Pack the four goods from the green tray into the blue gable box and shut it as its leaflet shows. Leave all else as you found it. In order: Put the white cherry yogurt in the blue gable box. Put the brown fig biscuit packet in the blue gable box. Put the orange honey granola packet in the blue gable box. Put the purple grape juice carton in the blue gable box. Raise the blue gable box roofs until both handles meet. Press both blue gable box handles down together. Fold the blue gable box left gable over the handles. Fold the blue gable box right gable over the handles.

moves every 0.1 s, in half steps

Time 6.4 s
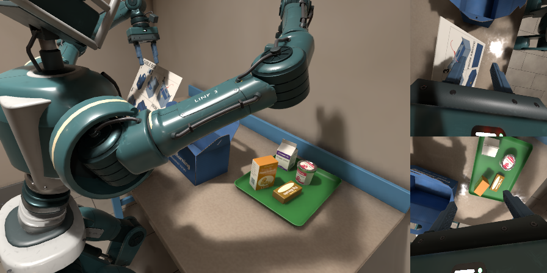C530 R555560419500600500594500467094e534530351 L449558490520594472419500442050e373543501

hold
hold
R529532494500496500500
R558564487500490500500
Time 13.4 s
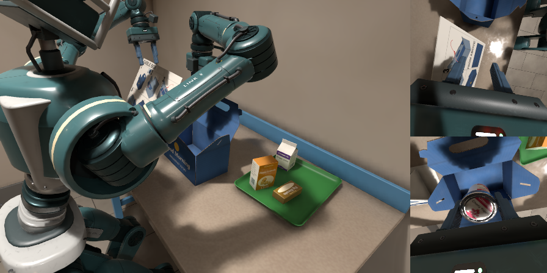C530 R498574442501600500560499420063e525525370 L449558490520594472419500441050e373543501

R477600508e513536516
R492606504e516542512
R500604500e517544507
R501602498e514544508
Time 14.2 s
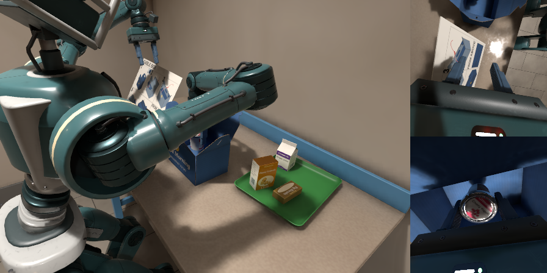C530 R496617442500600500559500419063e529542376 L449558490520594472419500441050e373543501

R501572498500502500500
R501548498
R500528500
R499516502
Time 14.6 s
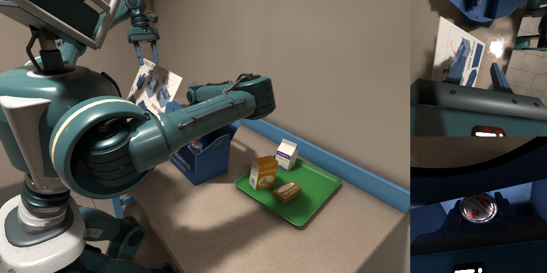C530 R497627442500600500558500419063e530549378 L449558490520594472419500441050e373543501

R500510500
R501506498500500500510
hold
R500502500
hold
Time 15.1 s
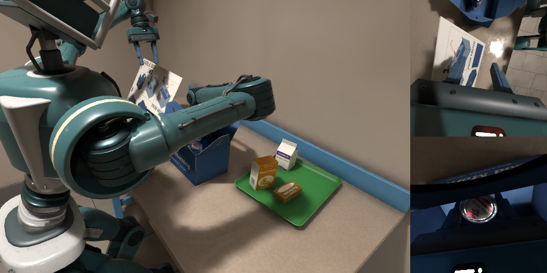C530 R497628442500600500558500419063e530550378 L449558490520594472419500441050e373543501

hold
hold
hold
hold
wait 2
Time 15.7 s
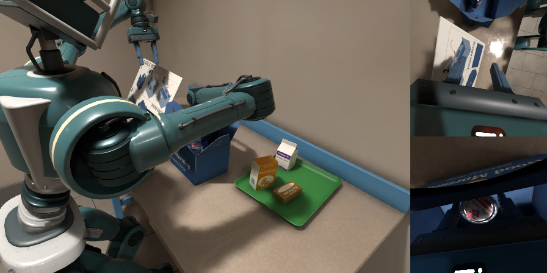C530 R497628442500600500558500419073e530550378 L449558490520594472419500441050e373543501

R500466500
R500432500e498460489
R500404500e496446485
R500396500e494448484
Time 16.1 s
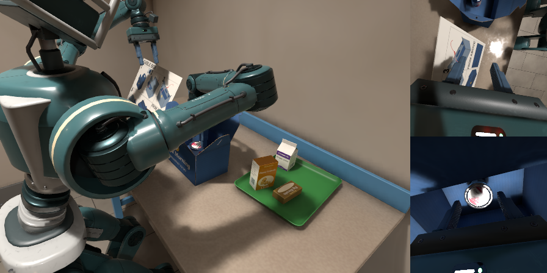C530 R497613442500600500558500419073e530543376 L449558490520594472419500441050e373543501

R500390500e492448484
R501388498500498500537e490450483
R510390493500492500500e493454475
R523398485503486500500e499462467
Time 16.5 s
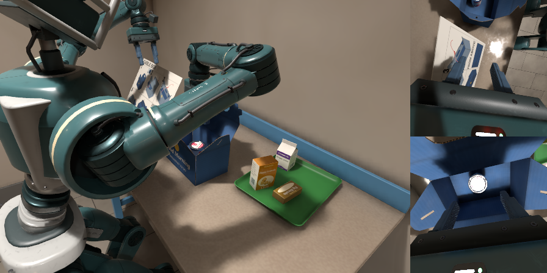C530 R498590441500600500561500421088e528533372 L449558490520594472419500441050e373543501

R543420474503476500500e511476454
R558446463504466498500e519490445
R565472458504462498500
R565488458505462496500
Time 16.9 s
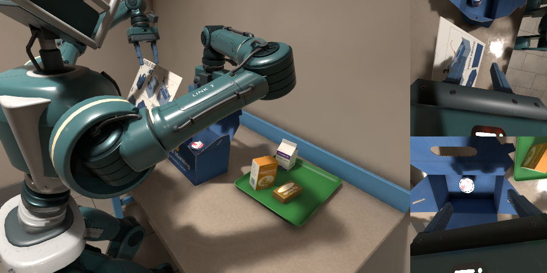C530 R510580434501600504578502438110e532530361 L449558490520594472419500441050e373543501

R566498459505462496500
R566500459502462497500
R565502458502462497500
R563502459505462496500e513518440
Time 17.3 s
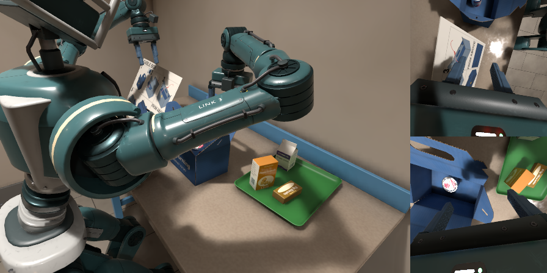C530 R524580425502600507592501462110e536535349 L449558490520594472419500441050e373543501

R565504458505462496500e510518441
R565506458504462498500e508520447
R562510458504462498500
R562512461506462499500
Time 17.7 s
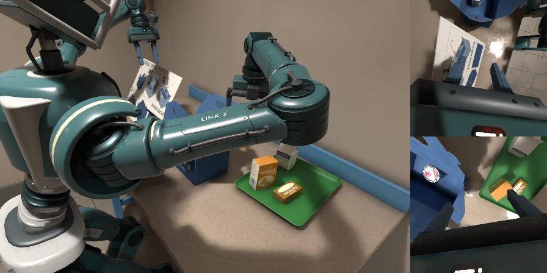C530 R537581417500599511599501489110e538539337 L449558490520594472419500441050e373543501

R561516460506462499500
R561522460504462498500
R559524461504462498500
R558526463504462501500
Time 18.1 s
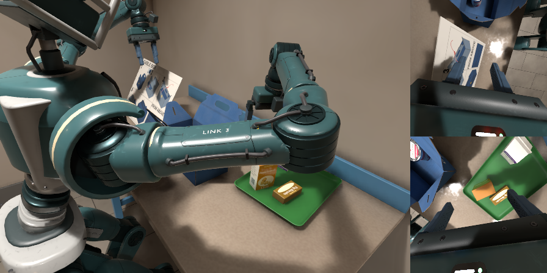C530 R548585409498599514599501513110e539545328 L449558490520594472419500441050e373543501

R557530462504462501500
R556534459504462501500e499518474
R555536461504462501500e497516476
R554542462504462501500
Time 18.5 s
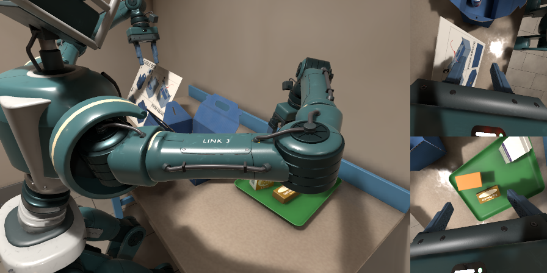C530 R562593401491598516590501543110e539550322 L449558490520594472419500441050e373543501

R550562467504466501500
R542572471504472501500
R524552483503484500500
R507518493501494498500
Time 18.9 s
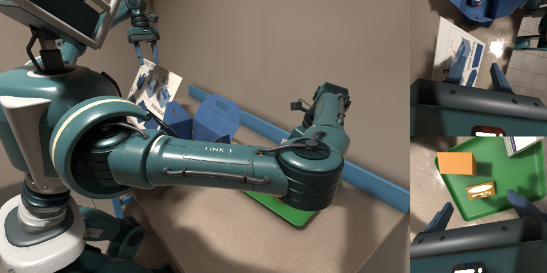C530 R569604396488598517582500558110e539556320 L449558490520594472419500441050e373543501

hold
hold
hold
hold
R500548503
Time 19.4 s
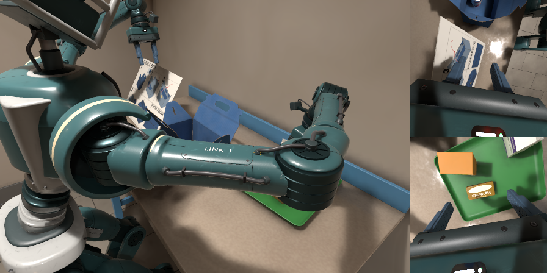C530 R569604396488598517582500558110e539556320 L449558490520594472419500441050e373543501

R502596504
R502620501e503536502
R501610498e503528507
R501582498
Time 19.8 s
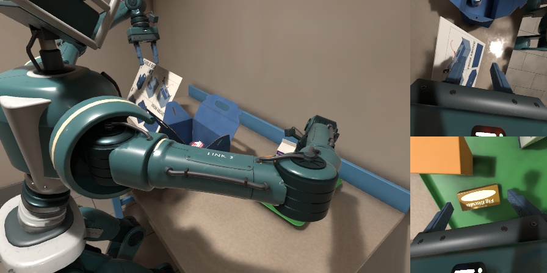C530 R569628396488598517582500558110e539562321 L449558490520594472419500441050e373543501

R500552500
R500526500
R500514500
R501506498
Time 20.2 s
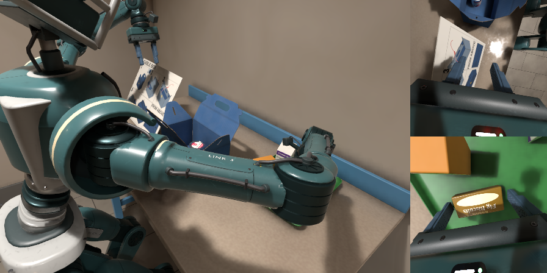C530 R569633396488598517582500558110e539565322 L449558490520594472419500441050e373543501

hold
R500500500
R500500500500500500473
hold
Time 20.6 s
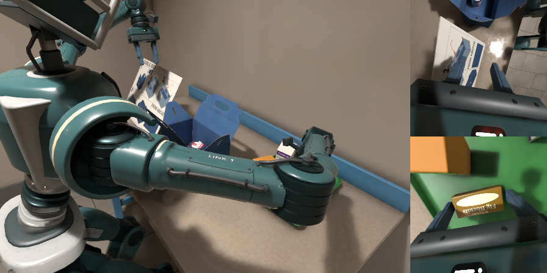C530 R569633396488598517582500558100e539565322 L449558490520594472419500441050e373543501

R500500500
hold
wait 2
R500498500500500500492
R500484500
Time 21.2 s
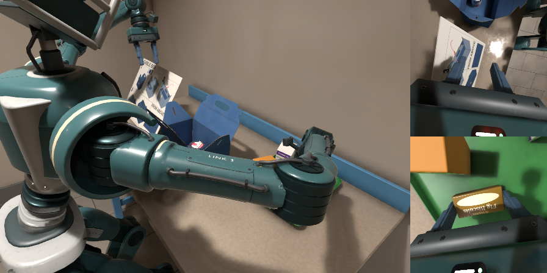C530 R569633396488598517582500558088e539565322 L449558490520594472419500441050e373543501

R500464500
R500442500
R499428502
R499420502
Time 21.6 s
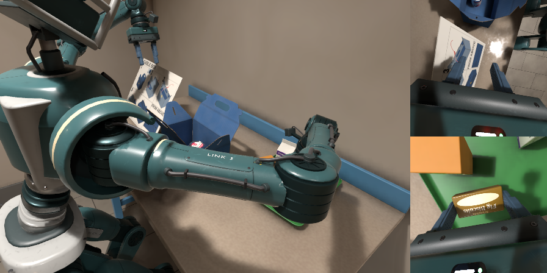C530 R569623396488598517582500558088e539562320 L449558490520594472419500441050e373543501

R500422500
R500452500
R500482500
hold
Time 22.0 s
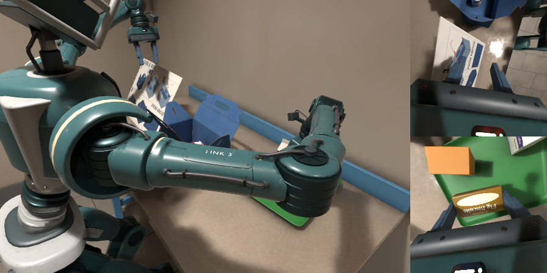C530 R569612396488598517582500558088e539559320 L449558490520594472419500441050e373543501

hold
R494456505e499478502
R485412511e500464507
R468396524e499460512
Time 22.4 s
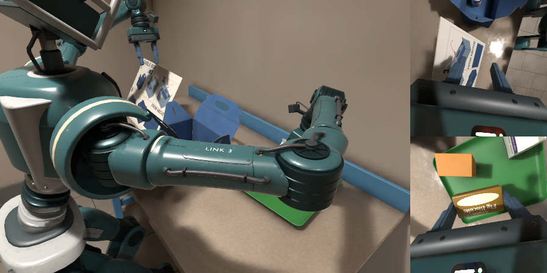C530 R568603397488598517582500558088e539555321 L449558490520594472419500442050e373543501

R451408534
R438420542
R429426548
R424434552502498501500
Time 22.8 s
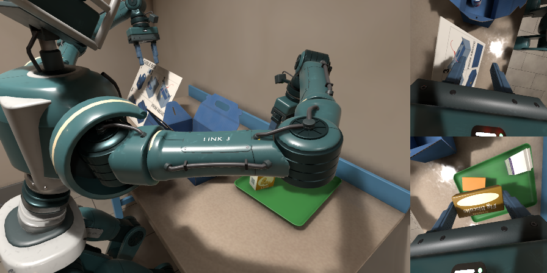C530 R556586405489598517582500558088e539548325 L449558490520594472419500441050e373543501

R422440555e499466539
R418452557e499466543
R414462559e497468549
R410474561e496474554
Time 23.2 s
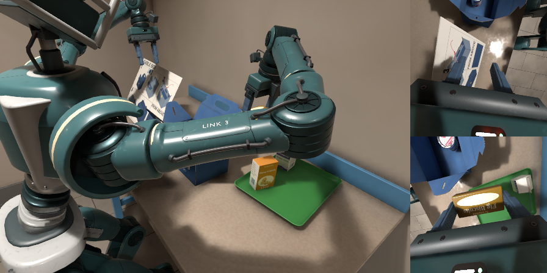C530 R538575417488598517581499558088e539542334 L449558490520594472419500442050e373543501

R409484563e495478558
R408492564e493480561
R407498562e490480566
R407500562e486482568
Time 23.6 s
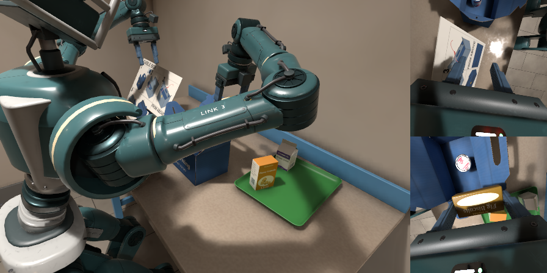C530 R519573429488598517581500558088e537537347 L449558490520594472419500441050e373543501

R407498562e479480574
R409500563e476482576
R409500563e470482580
R409504563e466484579
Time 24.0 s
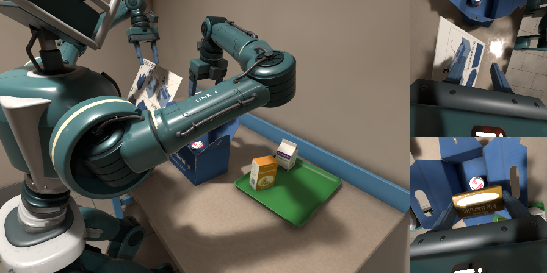C530 R499573442488598517581500558088e532533363 L449558490520594472419500441050e373543501

R410516561e463492577
R425544550e471508565
R446574538e484526550
R471598521e498538530
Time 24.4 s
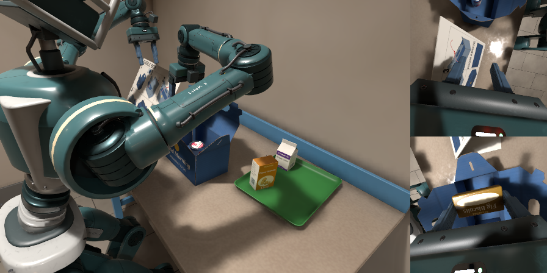C530 R483582453488598517581500558088e526534377 L449558490520594472419500441050e373543501

R490608507e507546517
R500608500e513552509
R501606498500500500500e510552510
R500604500e506546509
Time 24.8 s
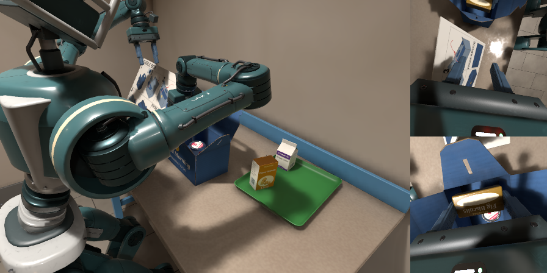C530 R482605454488598517581500558088e528544380 L449558490520594472419500442050e373543501

R500602500
R501600498
R500596497
R500574500
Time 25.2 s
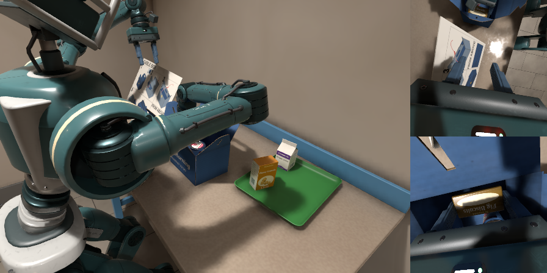C530 R482626454488598517581500558088e528555382 L449558490520594472419500441050e373543501

R500550500e496522509
R503528500
R501518498
R500510500
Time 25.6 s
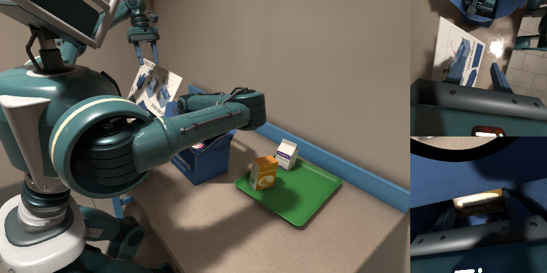C530 R482634454488598517581500558088e528559383 L449558490520594472419500441050e373543501

R500506500498500499511
hold
hold
R500500500
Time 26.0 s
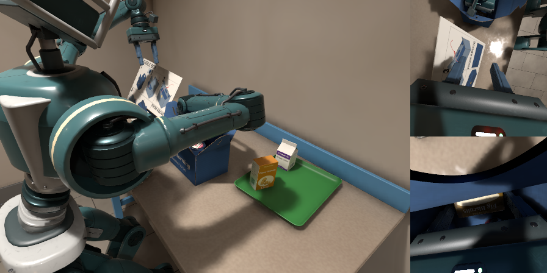C530 R482634454488598517581500558099e528559383 L449558490520594472419500441050e373543501

hold
hold
R500468500
R500434500
R500406500502500501500
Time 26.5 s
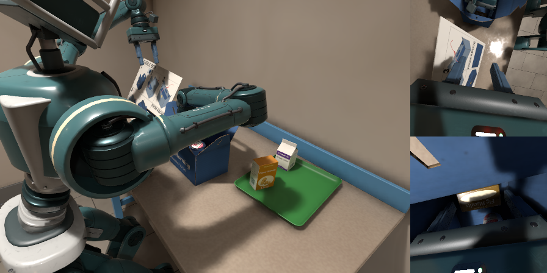C530 R482626454488598517581500558099e528556383 L449558490520594472419500441050e373543501

R499398502e500448490
R499390502e496438488
R500390500
R500388500
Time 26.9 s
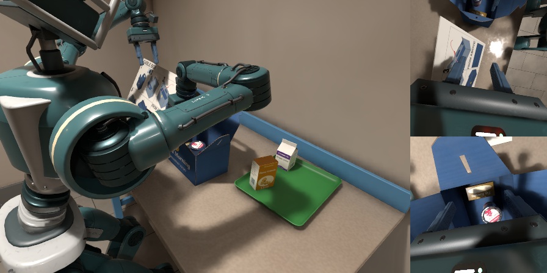C530 R482606454488598517581500558099e528544380 L449558490520594472419500441050e373543501

R503390500
R510392493498500499500e490450486
R522398483496502499500e492450480
R548416468492506497500e502460467
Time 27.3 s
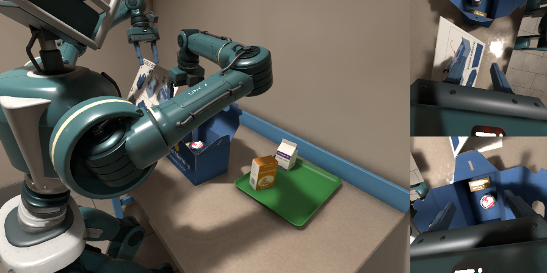C530 R485580451489598516582500558099e526534377 L449558490520594472419500441050e373543501

R570440454489508495500e512474455
R585470443487508494500e520486448
R591488437486510492500e524498446
R594500434484510491500e522502445
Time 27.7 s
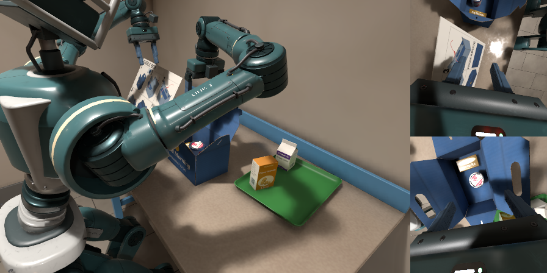C530 R503574439495600507586501552099e530531366 L449558490520594472419500441050e373543501

R594502434484510491500e519502445
R594502434486510492500e517502448
R594502434486510492500e514502449
R594502434484510491500
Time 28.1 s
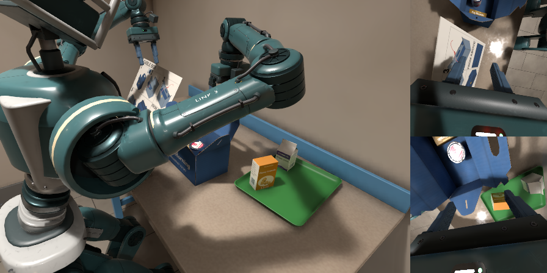C530 R523575426500600497589501545099e534531354 L449558490520594472419500441050e373543501

R595502435484510491500
R595504435484510491500
R592510436486510492500e507506463
R585526440486510492500
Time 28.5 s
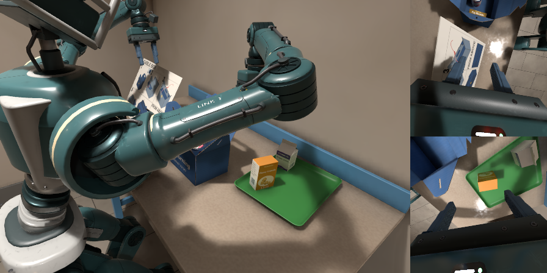C530 R543576412505599486592500538099e536533346 L449558490520594472419500441050e373543501

R573546446487508494500
R547576465491506496500
R523598485
R508608496e512542496
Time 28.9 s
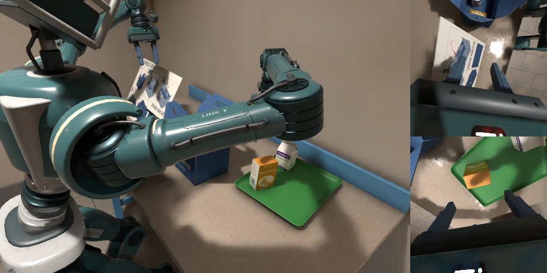C530 R552593406507598481594500535099e538540342 L449558490520594472419500441050e373543501

R501602498e508532499
R498566499e506524499
R499524502500500500500e502508501
Re500500503
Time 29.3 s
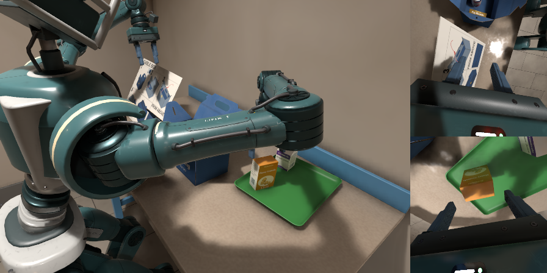C530 R552604406507598481594500535099e540545341 L449558490520594472419500441050e373543501

hold
hold
R501536498
R503568500
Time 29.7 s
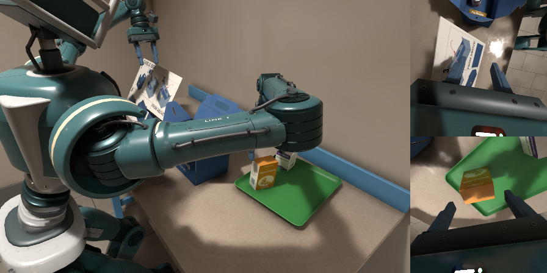C530 R552609406507598481594500535099e540546342 L449558490520594472419500441050e373543501

R501568498
R502544501
R499526502
R500516500
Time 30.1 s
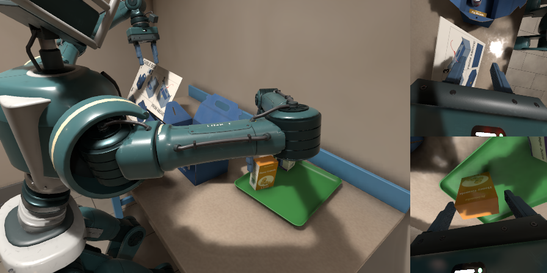C530 R552618406507598481594500535099e541551342 L449558490520594472419500441050e373543501

hold
hold
hold
R500500500500500500464
R500500500
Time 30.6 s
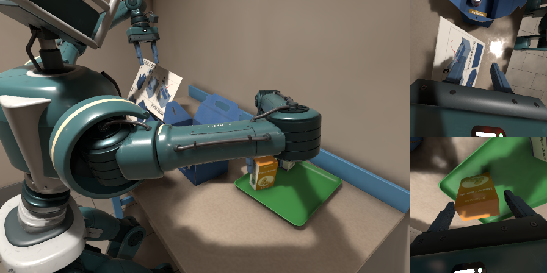C530 R552618406507598481594500535095e541552342 L449558490520594472419500441050e373543501

hold
hold
hold
hold
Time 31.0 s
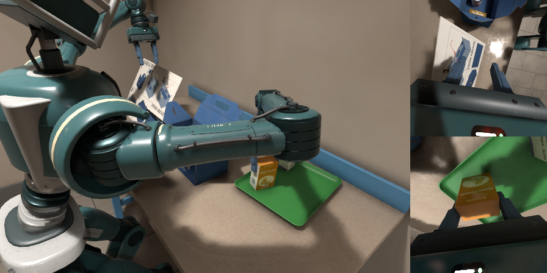C530 R552618406507598481594500535068e541552342 L449558490520594472419500441050e373543501

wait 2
R500490500500498500492
R500476500
R500454500e496472499
R500434500e494466498
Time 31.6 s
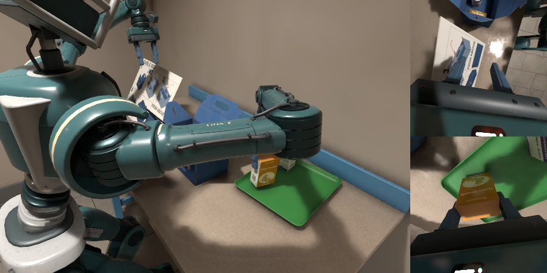C530 R552614406507598481593500536068e540549342 L449558490520594472419500441050e373543501

R499422502
R500418500
R500436500
R500468500
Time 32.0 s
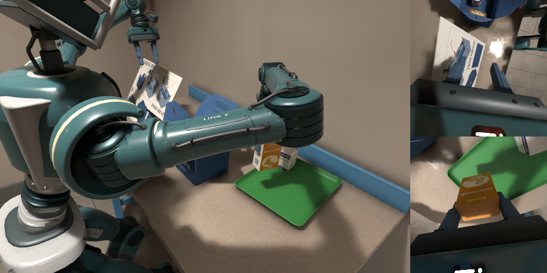C530 R552598406507598481593500536068e539543341 L449558490520594472419500441050e373543501

hold
hold
hold
R488458506500514500500
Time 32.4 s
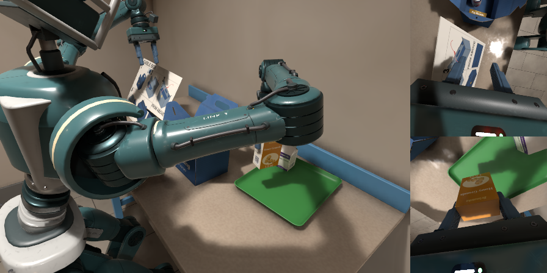C530 R552597406507598480594500535068e539543341 L449558490520594472419500441050e373543501

R476416510500526500500e487458511
R466400513500532500500e484450516
R465410512500536500500e480448518
R462418515500538500500e481454520
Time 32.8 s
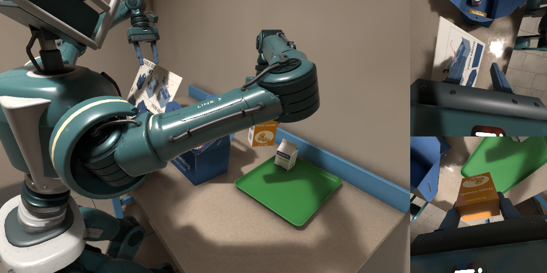C530 R545577409503598480599500511068e536533345 L449558490520594472419500441050e373543501

R457424516500538500500e481460520
R450434518500538500500e483466524
R445446522499538502500e481468523
R438458525499538502500
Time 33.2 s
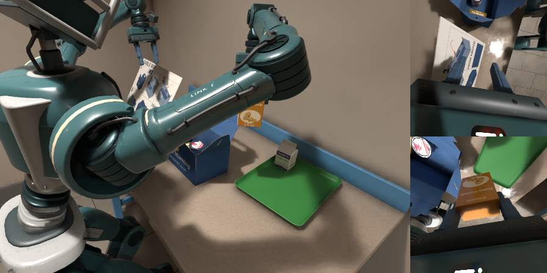C530 R534564413497598480599500483068e532526349 L449558490520594472419500442050e373543501

R431468527500536500500
R425478530500536500500
R418486532500538500500
R414494535499538502500e479478527
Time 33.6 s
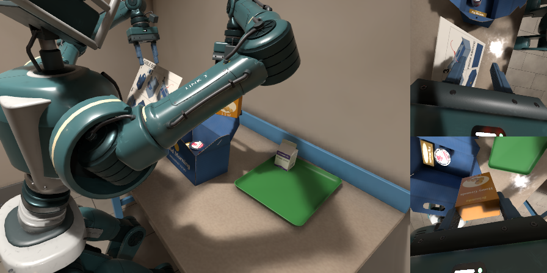C530 R518560419492598481591499458068e528521354 L449558490520594472419500441050e373543501

R413498536500538503500e476476527
R412500538502538501500
R412500538502538501500
R410504537500538500500
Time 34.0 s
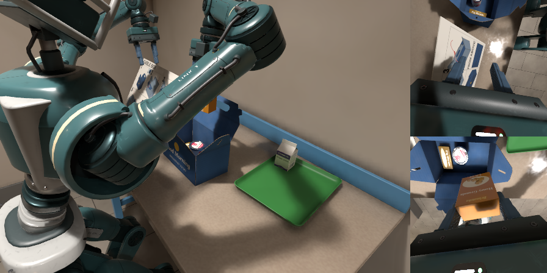C530 R499560427487598484576500434068e523516361 L449558490520594472419500441050e373543501

R414514535500536500500e472480532
R424540532502532501500e480490528
R438566525502528501500e491504526
R464592516499518502500e505520523
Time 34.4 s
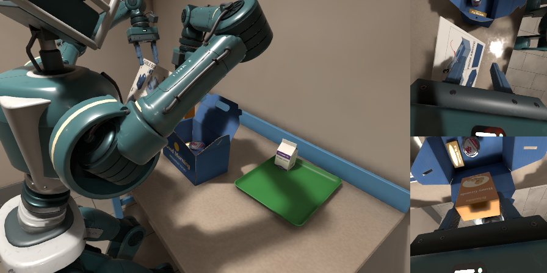C530 R484570432484598488559500420068e519514367 L449558490520594472419500442050e373543501

R487604508e516530519
R499608502e521538515
R501604498e518538516
R501600498e514538518
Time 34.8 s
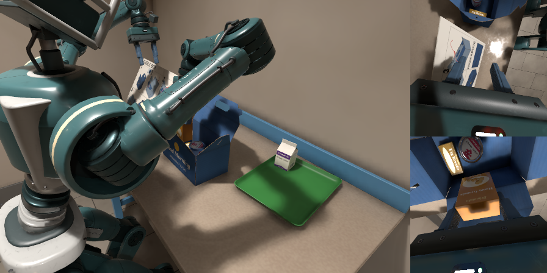C530 R483593433483598487558500419068e522522371 L449558490520594472419500441050e373543501

R500598500e512538521
R502598501e511540523
R502594501e508538523
R500574500e507532517
